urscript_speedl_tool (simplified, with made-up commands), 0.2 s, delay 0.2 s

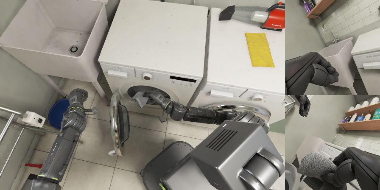R -6 871 391, -63 68 38, -43 -71 55, 11, tips 18 23 105, 19 47 107, 8 46 107, -10 38 102, -23 40 92. L -287 725 340, 11 85 51, 46 42 -79, 0, tips 12 -35 105, 18 -43 105, 3 -41 105, -10 -42 102, -23 -44 92. Camera 1579, -3 91 42, 100 3 0

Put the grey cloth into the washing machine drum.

right: speedl(in_tool([-0.015, -0.060, 0.056, 0.00, 0.00, 0.00]), a=5)
right: rq_move(255)
right: set_thumb([0.000, 0.000, 0.000])
right: set_index([0.000, 0.000, 0.000])
right: set_middle([0.000, 0.000, 0.000])
right: set_ring([0.000, 0.000, 0.000])
right: set_little([0.000, 0.000, 0.000])
left: speedl(in_tool([-0.027, 0.035, 0.072, 0.00, 0.00, 0.00]), a=5)
left: rq_move(254)
left: set_thumb([0.000, 0.000, 0.000])
left: set_index([0.000, 0.000, 0.000])
left: set_middle([0.000, 0.000, 0.000])
left: set_ring([0.000, 0.000, 0.000])
left: set_little([0.000, 0.000, 0.000])
